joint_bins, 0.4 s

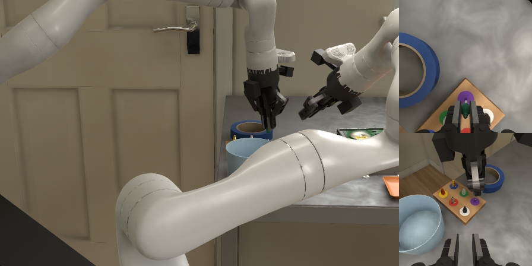R joints -18 80 -95 52 47 73 58, 701 -62 153, 0 73 -68, 100 1 1, 16. L joints 23 56 7 46 -3 68 -20, 726 90 85, 17 -1 -99, 1 -100 1, 9. Camera -395 -948 633, 61 71 -36, 75 -66 -1

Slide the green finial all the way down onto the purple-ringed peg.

128 128 128 128 128 128 128 47 129 129 129 128 129 128 127 19
